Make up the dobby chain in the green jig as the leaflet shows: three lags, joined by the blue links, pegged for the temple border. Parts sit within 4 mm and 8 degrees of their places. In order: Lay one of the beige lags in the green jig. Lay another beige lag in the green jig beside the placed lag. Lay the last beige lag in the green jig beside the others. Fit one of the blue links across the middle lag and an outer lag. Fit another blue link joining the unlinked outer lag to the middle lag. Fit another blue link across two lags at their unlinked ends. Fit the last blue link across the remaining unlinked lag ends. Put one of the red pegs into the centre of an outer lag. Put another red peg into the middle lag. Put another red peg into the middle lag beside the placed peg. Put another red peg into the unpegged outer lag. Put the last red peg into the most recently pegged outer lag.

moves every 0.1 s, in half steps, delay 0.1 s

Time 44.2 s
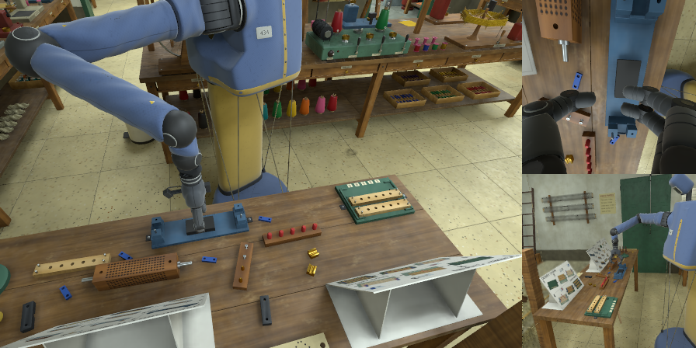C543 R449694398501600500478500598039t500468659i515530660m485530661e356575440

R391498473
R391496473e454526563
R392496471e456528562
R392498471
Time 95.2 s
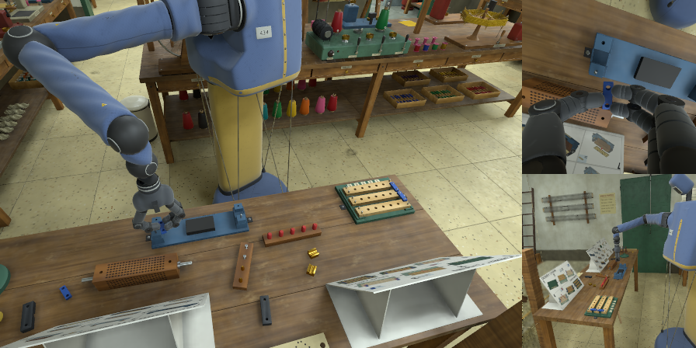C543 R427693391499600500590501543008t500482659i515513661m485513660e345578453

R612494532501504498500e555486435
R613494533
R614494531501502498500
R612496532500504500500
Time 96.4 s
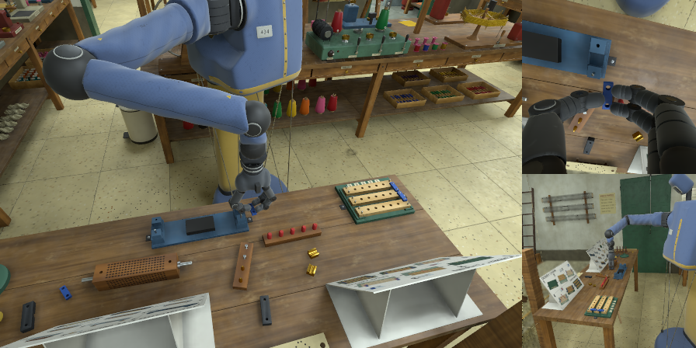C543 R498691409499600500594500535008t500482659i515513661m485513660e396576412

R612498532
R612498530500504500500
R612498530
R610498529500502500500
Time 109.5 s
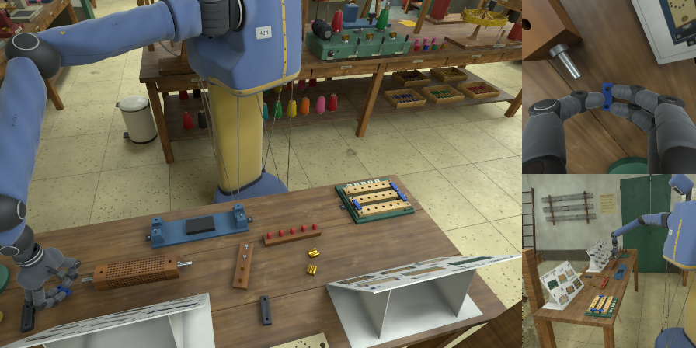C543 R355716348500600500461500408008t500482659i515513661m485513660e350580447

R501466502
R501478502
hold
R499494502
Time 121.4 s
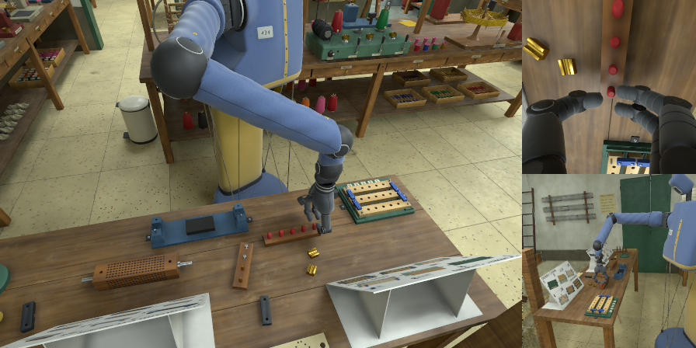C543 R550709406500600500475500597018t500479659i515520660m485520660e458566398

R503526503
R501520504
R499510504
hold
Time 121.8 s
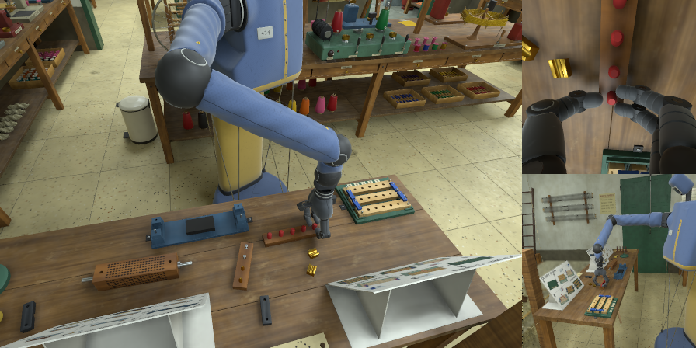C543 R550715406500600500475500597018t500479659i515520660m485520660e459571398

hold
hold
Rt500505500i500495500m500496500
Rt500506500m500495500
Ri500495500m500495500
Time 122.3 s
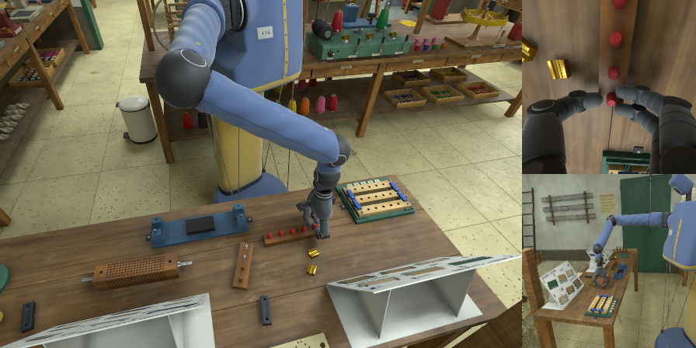C543 R550716406500600500475500597016t500480659i515519660m485519660e459571398

Rt500504500i500495500m500495500
Rt500503500i500495500m500495500
Rt500498500i500494500m500495500
Rt500500499i500499499m500499499
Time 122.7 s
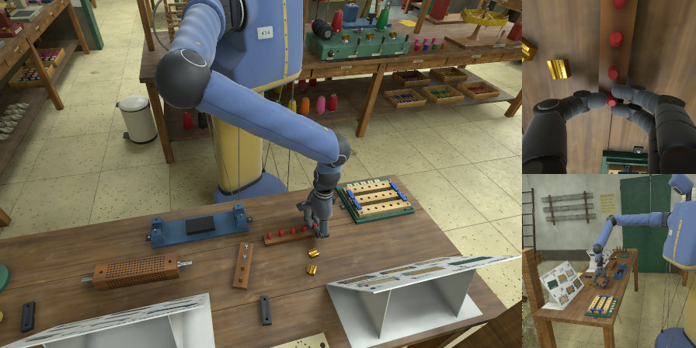C543 R550716406500600500475500597004t500486659i515513661m485513661e459571398

Rt500501498
R501496502t500503498
R501488502t500504499i500499499m500498499
R499476502i500498499
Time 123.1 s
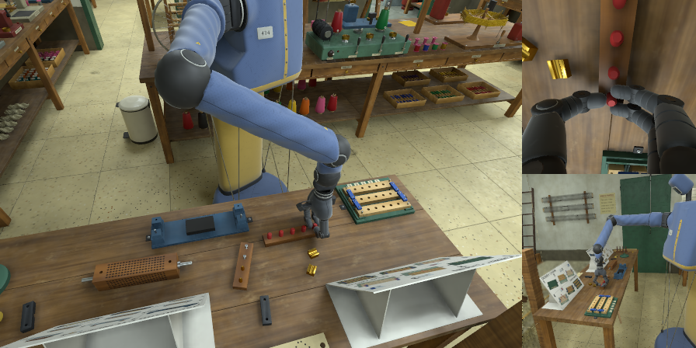C543 R550716406500600500475500597004t500485658i515512660m485513660e459571398

R499464502
R501458502t500501499
R501462502t500501500i500499500
R501470502
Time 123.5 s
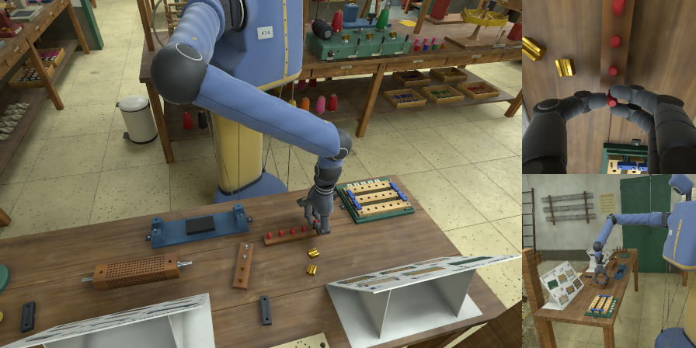C543 R550709406500600500475500597003t500487658i515511660m485513660e457568398

R499482502
R499492502
hold
hold
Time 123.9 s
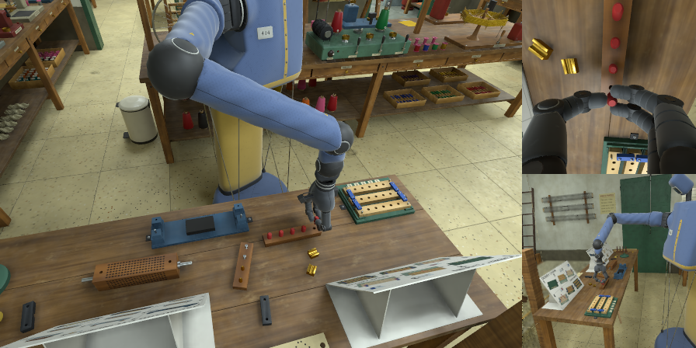C543 R550706406500600500475500597003t500486659i515511660m485513660e456566398

R508478507e502488501
R520458510e510478501
R546448520e535474502
R573452529500500500500e561476504
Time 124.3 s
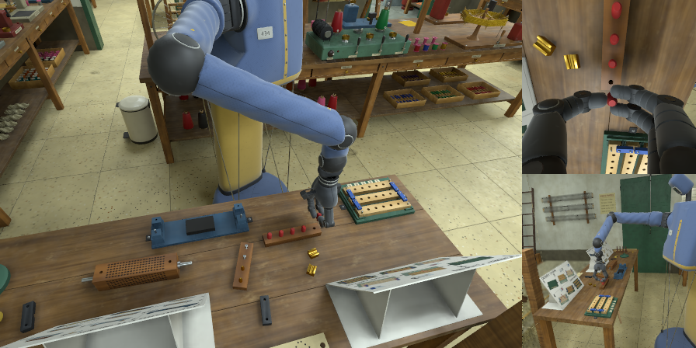C543 R553700407500600500475500597003t500486659i515511660m485513660e457563399

R591464536
R600474537
R605484540
R605490540e602504516
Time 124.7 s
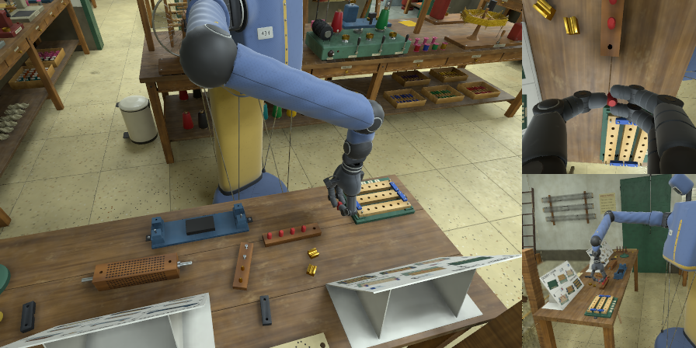C543 R573694414500600500475500597003t500486659i515511660m485513660e473560400

R601496539e600506520
R603498540e601510525
R603504540
R603508538
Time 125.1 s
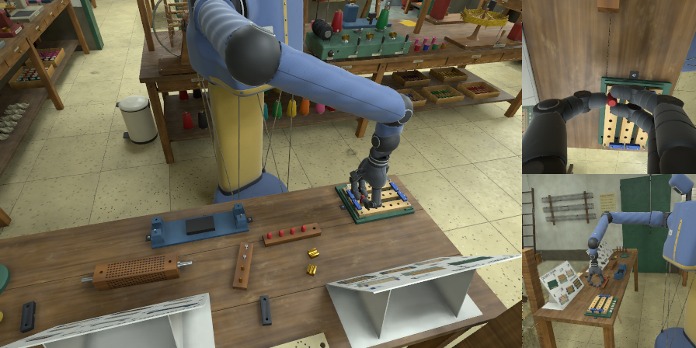C543 R594694421500600500475500597003t500486659i515511660m485513660e495560405

R597520538
R591532536
R571540528
R549546519e553534525
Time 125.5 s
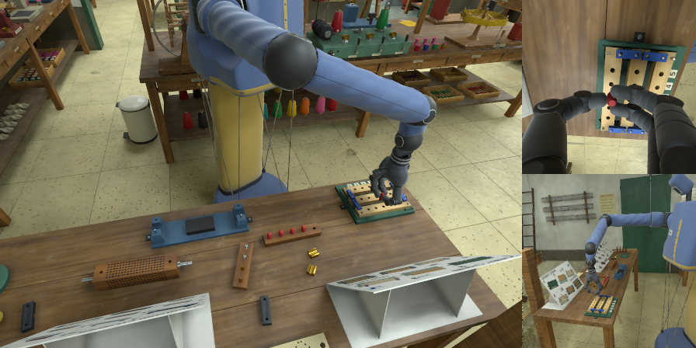C543 R615700429499600500475499597003t500486659i515511660m485512660e516566412

R524540510t500502499
R509528505m500497499
R501514502
Rt500501499m500498499
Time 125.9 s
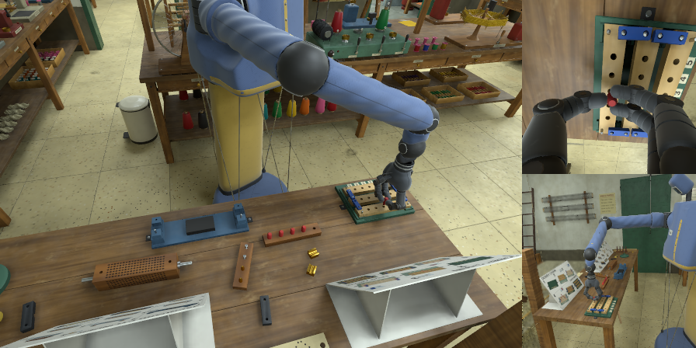C543 R619708430500600500475500597003t500486659i515511660m485512660e524572415

hold
R501498504
hold
hold
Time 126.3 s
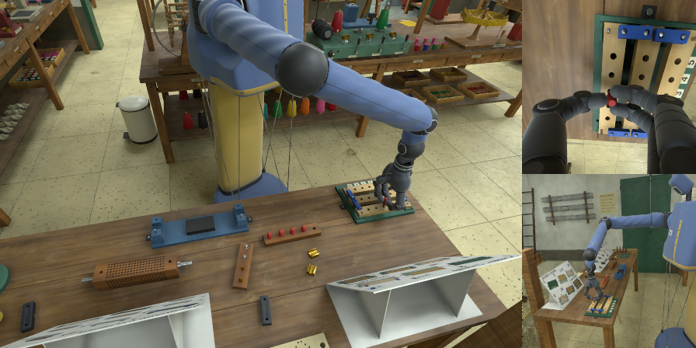C543 R620708430500600500475500597003t500486658i515511660m485512660e524572415

R500502500
R500508500
R500510500
R501508502
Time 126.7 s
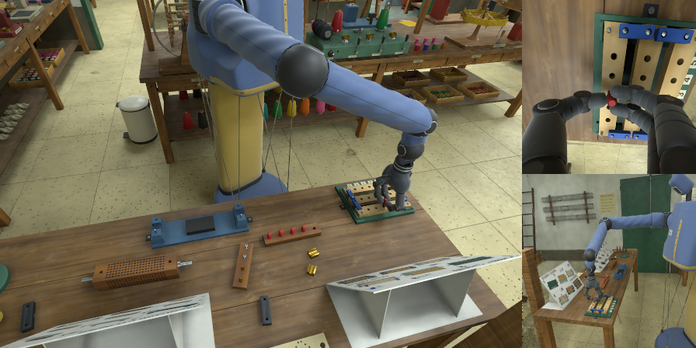C543 R620709430500600500475500597003t500486658i515511660m485512660e524573415

hold
hold
hold
R499504502
R499508502
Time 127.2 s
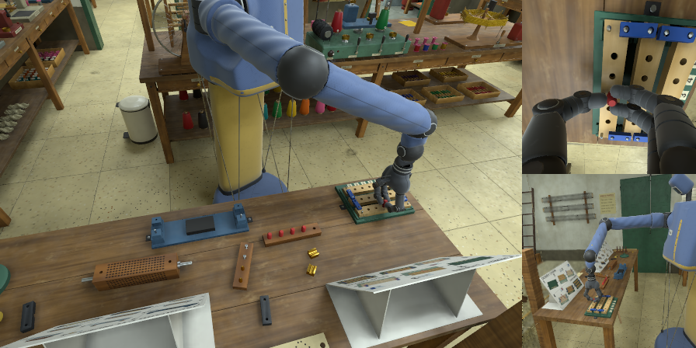C543 R620710430500600500475500597003t500486658i515511660m485512660e524574416

R499510502
R501508502
hold
hold
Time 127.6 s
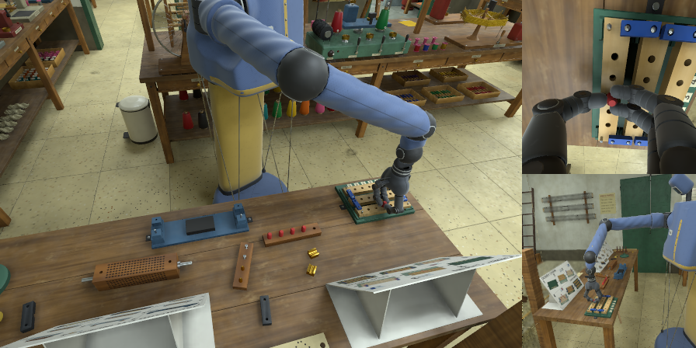C543 R620713430500600500475500597003t500486658i515511660m485512660e524575416

R499498502
hold
hold
Rt500501500m500499500
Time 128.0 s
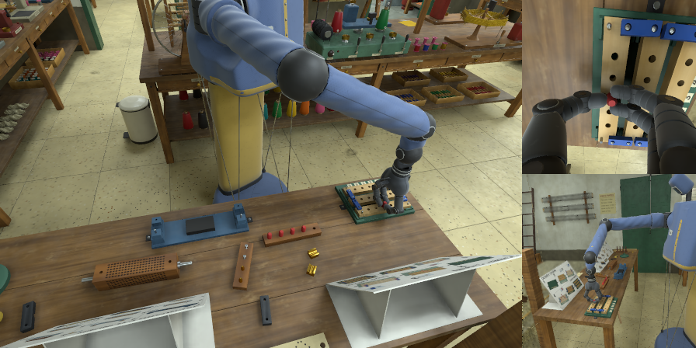C543 R620713430500600500475500597003t500486658i515511660m485512660e524576416

Rt500499500i500501500m500501500
Rt500498500i500502500m500502500
Rt500496500i500504500m500504500
Rt500495500i500505500m500505500
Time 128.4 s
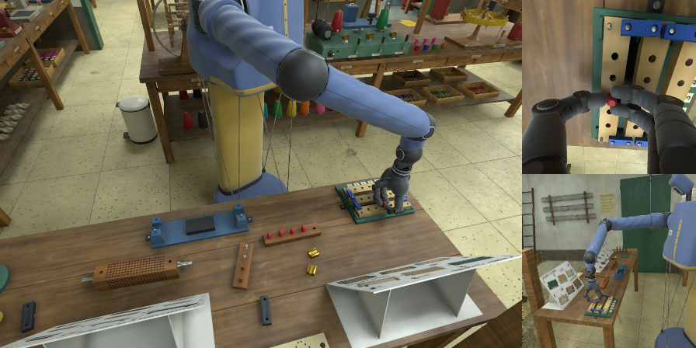C543 R620713430500600500475500597005t500485658i515512660m485513660e524576416

Ri500506500m500505500
Rm500503500
hold
hold
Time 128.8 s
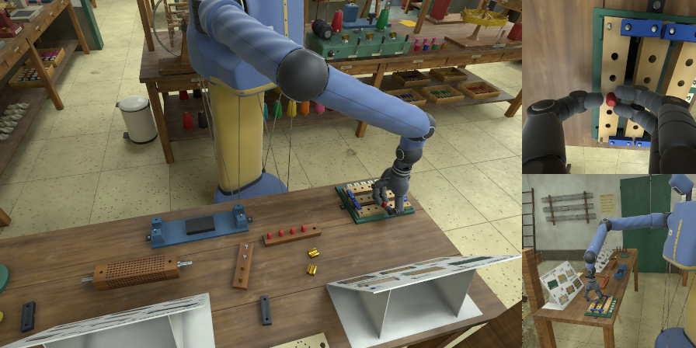C543 R620713430500600500475500597015t500480658i515518660m485518660e524576416

R499494502t500499500i500501500m500501500
R499480502
R499462504
R495444503
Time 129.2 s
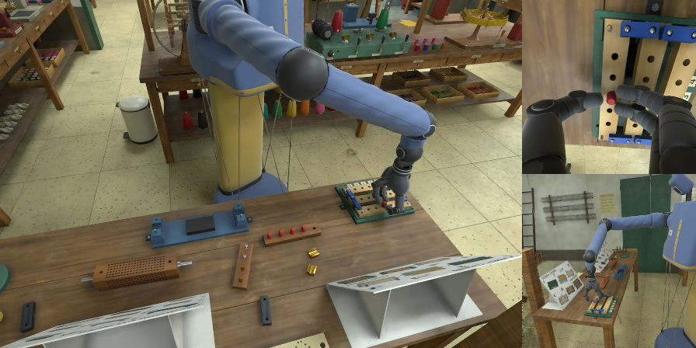C543 R620711430500600500475500597017t500479658i515519660m485519660e524575415

R485436500
R458438487
R425448477e433460471
R407462469
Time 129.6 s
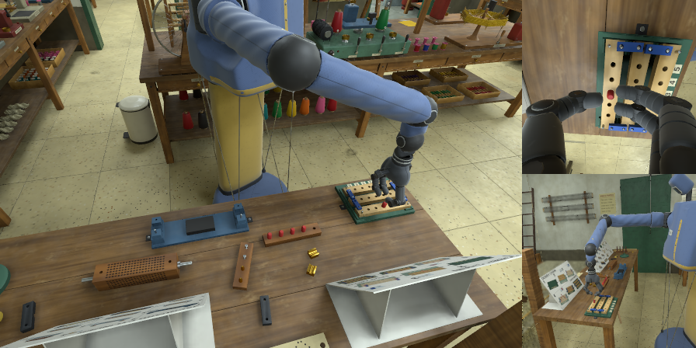C543 R613699428500600499475501597017t500479658i515519660m485519660e518567413

R401474470
R399484469
R401490470
R401494470e411492477
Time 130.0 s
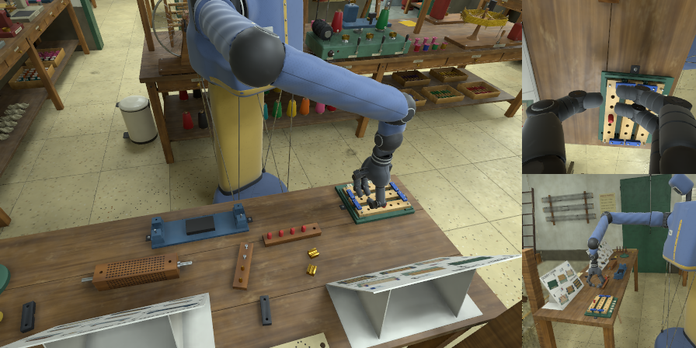C543 R592694421501600500475501597017t500479658i515519660m485519660e498561405

R401496470e410490481
R401498468e405492483
R399502469
R401504468
